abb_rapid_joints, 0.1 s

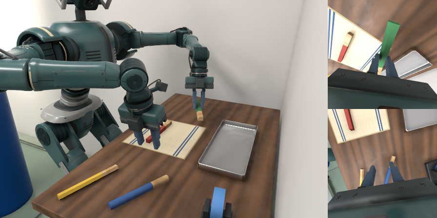R joints 100 59 -101 98 -74 77 -53, 472 -261 122, 1 26 -96, 100 -1 1, 40. L joints 92 41 -97 101 -88 68 -7, 489 120 88, 12 -25 -96, 92 40 1, 19. Torso joints 338. Base. Camera 757 -745 460, -41 82 -39, 90 44 0
T_ROB_R: MoveAbsJ [99.6,59.4,-100.9,98.4,-73.8,76.8,-53.0], vmax, fine, tool0;
T_ROB_R: g_MoveTo 39.8;
T_ROB_L: MoveAbsJ [91.9,41.4,-97.1,101.0,-88.1,67.9,-7.5], vmax, fine, tool0;
T_ROB_L: g_MoveTo 18.7;
Set_torso [337.8];
Set_base [0.0,0.0,0.0];

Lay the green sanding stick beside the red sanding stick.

T_ROB_R: MoveAbsJ [99.6,59.3,-100.9,97.9,-73.9,77.1,-53.3], vmax, fine, tool0;
T_ROB_L: MoveAbsJ [91.3,35.6,-96.5,104.0,-88.2,68.5,-8.4], vmax, fine, tool0;
T_ROB_L: g_MoveTo 0.0;
Set_base [-0.1,0.1,0.0];
